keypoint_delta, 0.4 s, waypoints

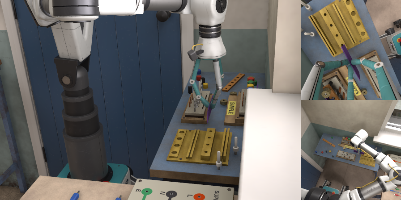R 143 489 1040, 0 100 -1, -30 1 95, 4, tips 0 -8 200, 5 3 199, -9 4 200. Base. Camera 569, -3 41 91, 100 7 0

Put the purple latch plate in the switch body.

R498496610498501507501501499t500506499i492493497m507497497 B500500500
